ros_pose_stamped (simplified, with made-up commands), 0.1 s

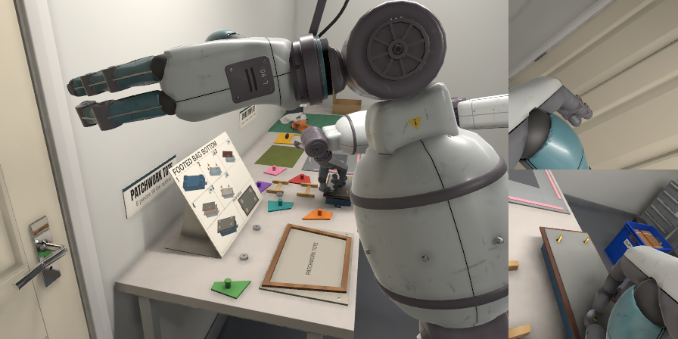R 681 -569 48, 0 -1 -100, -70 -71 1, 8, tips 23 37 132, 27 76 135, 9 55 79. L 839 367 587, 89 -45 -9, -43 -88 19, 119, tips 21 14 152, 30 -130 154, 6 -130 154. Base. Camera 608 736 636, 26 -89 -36, -96 -28 -1
right_pose: {position: {x: 0.6808, y: -0.5690, z: 0.0480}, orientation: {x: 0.925, y: -0.381, z: 0.002, w: 0.006}}
right_gripper: {position: 0.0080}
right_thumb: {thumb_x: 0.0234, thumb_y: 0.0374, thumb_z: 0.1323}
right_index: {index_x: 0.0265, index_y: 0.0761, index_z: 0.1346}
right_middle: {middle_x: 0.0088, middle_y: 0.0555, middle_z: 0.0788}
left_pose: {position: {x: 0.8387, y: 0.3666, z: 0.5875}, orientation: {x: 0.731, y: -0.101, z: 0.638, w: 0.221}}
left_gripper: {position: 0.1190}
left_thumb: {thumb_x: 0.0214, thumb_y: 0.0135, thumb_z: 0.1519}
left_index: {index_x: 0.0299, index_y: -0.1296, index_z: 0.1536}
left_middle: {middle_x: 0.0058, middle_y: -0.1301, middle_z: 0.1545}
base: {forward: 0.0000, left: 0.0000, turn_left: 0.000}

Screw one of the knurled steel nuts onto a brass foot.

right_pose: {position: {x: 0.6813, y: -0.5697, z: 0.0470}, orientation: {x: 0.942, y: -0.336, z: -0.001, w: 0.004}}
right_gripper: {position: 0.0094}
right_thumb: {thumb_x: 0.0239, thumb_y: 0.0367, thumb_z: 0.1323}
right_index: {index_x: 0.0266, index_y: 0.0768, index_z: 0.1346}
right_middle: {middle_x: 0.0088, middle_y: 0.0547, middle_z: 0.0794}
left_pose: {position: {x: 0.8390, y: 0.3659, z: 0.5877}, orientation: {x: 0.731, y: -0.101, z: 0.638, w: 0.221}}
left_thumb: {thumb_x: 0.0213, thumb_y: 0.0135, thumb_z: 0.1519}
left_index: {index_x: 0.0299, index_y: -0.1295, index_z: 0.1536}
left_middle: {middle_x: 0.0058, middle_y: -0.1300, middle_z: 0.1545}
base: {forward: -0.0001, left: -0.0001, turn_left: 0.000}
